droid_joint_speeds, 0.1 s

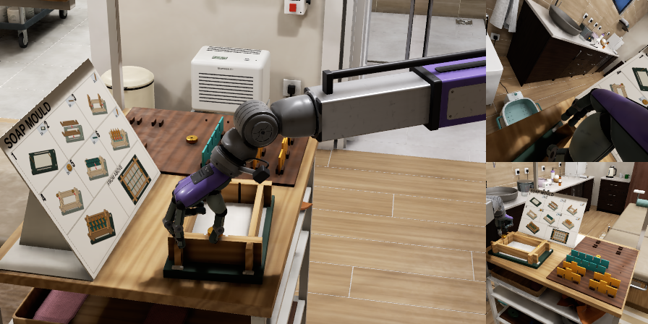R joints -10 87 187 0 -50 1, 816 144 84, 0 0 -100, 99 16 0, 42, tips 21 19 122, 24 76 123, 6 76 123, -9 31 78, -18 32 70. Torso joints 699. Base. Camera 881 1364 851, -11 -89 -45, -99 11 1

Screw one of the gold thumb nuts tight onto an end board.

[0.11, 0.00, 0.000, 0.09, 0.00, -0.14, 0.55, -0.021, 0.001, -0.005, 0.000, 0.000, 0.000, 0.000, 0.000, 0.000, 0.000, 0.000, 0.000, 0.000, 0.000, 0.000, 0.000, 0.000, 0.000, 0.00]
